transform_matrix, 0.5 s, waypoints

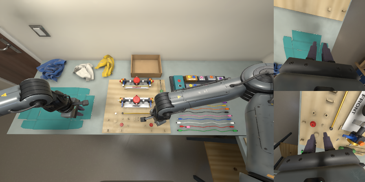R 321 -120 90, 1 -2 -100, 91 42 0, 28. L 349 332 171, 0 0 -100, -100 1 0, 21. Base. Head 0 66. Camera 219 0 766, 41 0 -91, 0 -100 0
right matrix: -0.425 0.905 0.012 0.321 0.905 0.425 -0.017 -0.120 -0.021 0.004 -1.000 0.090; gripper: 0.028
left matrix: -0.005 -1.000 0.004 0.349 -1.000 0.005 0.003 0.332 -0.003 -0.004 -1.000 0.171; gripper: 0.021
base: 0.000 0.000 0.000
head: -0.002 1.152

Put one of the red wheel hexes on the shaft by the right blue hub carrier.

right matrix: -0.493 0.852 0.177 0.293 0.802 0.523 -0.287 -0.105 -0.337 0.001 -0.941 0.079
left matrix: -0.005 -1.000 0.004 0.349 -1.000 0.005 0.002 0.332 -0.002 -0.004 -1.000 0.171
